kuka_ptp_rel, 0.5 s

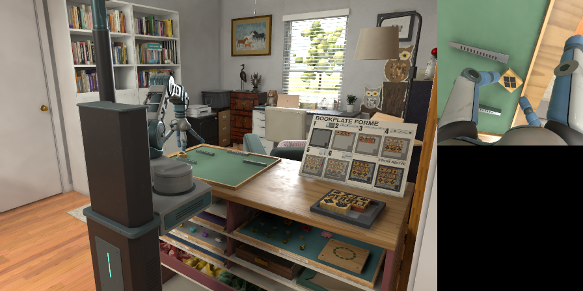R joints -79 51 43 70 0 67 -31, 517 388 69, 0 0 -100, 52 85 0, 61, tips 0 -40 158, 124 0 138, 0 40 158, -124 0 138. Torso joints 593. Base. Camera -655 -725 500, 78 57 -26, 59 -81 -1

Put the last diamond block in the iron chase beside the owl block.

PTP_REL {A1 -0.22, A2 0.26, A3 2.65, A4 1.82, A5 0.02, A6 -4.47, A7 -0.07}
